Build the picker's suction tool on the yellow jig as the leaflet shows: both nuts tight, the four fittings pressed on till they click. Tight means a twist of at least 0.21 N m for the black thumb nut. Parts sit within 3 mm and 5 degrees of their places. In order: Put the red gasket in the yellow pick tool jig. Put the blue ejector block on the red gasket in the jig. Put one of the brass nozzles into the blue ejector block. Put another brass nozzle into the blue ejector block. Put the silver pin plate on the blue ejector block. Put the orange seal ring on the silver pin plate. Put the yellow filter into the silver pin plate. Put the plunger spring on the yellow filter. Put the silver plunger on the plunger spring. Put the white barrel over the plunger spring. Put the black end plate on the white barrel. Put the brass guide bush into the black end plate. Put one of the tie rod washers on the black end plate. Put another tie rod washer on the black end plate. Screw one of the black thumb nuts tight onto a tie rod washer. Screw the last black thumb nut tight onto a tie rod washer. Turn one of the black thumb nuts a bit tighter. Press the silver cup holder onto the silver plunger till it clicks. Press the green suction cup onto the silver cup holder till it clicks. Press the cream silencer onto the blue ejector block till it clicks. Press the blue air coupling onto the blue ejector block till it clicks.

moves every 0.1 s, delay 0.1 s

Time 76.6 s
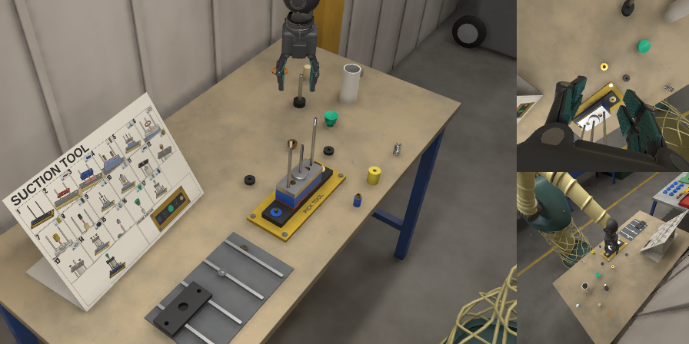C544 R522705548502600499600498494064e609570524

R497517549
R498518550
R498517549
R498517550
R497517550
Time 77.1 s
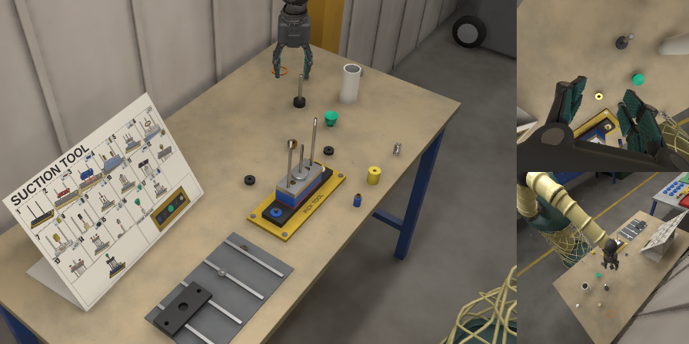C544 R521715576502600499600498494064e606582541

R497518550e498527533
R498517549
R498517550
R498517549500499501500
R497517548
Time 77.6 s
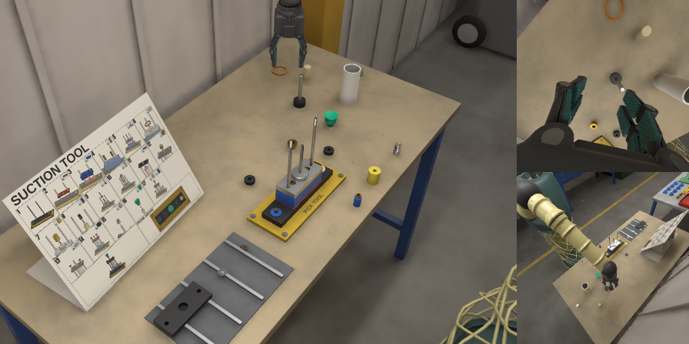C544 R520725604502600499600498494064e605598558

R497517549
R497518549
R498520548
R497524546
R497529542
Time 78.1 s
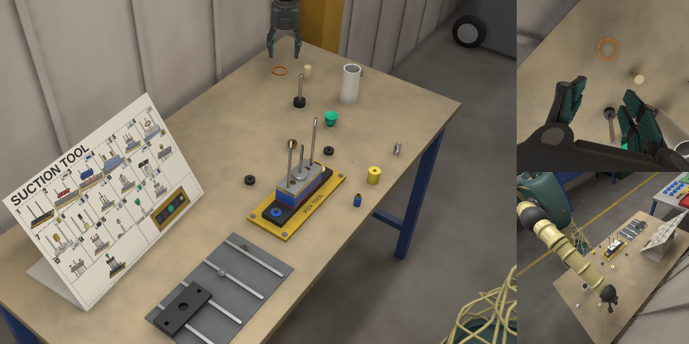C544 R519735631501600499600499495064e603621571

R497534532
R498536521
R499529510
R499519503
R499508500
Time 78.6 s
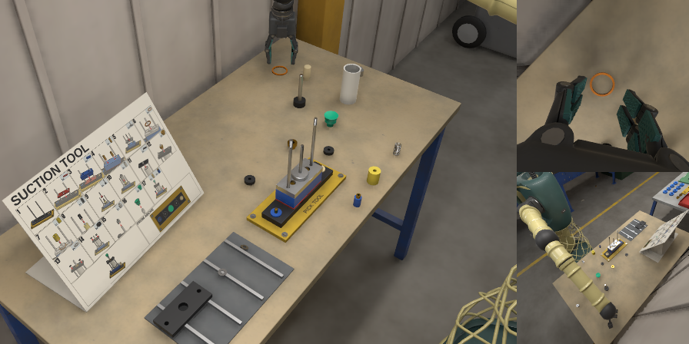C544 R518752644501600499600499495064e601642576

hold
hold
hold
hold
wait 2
R499499498
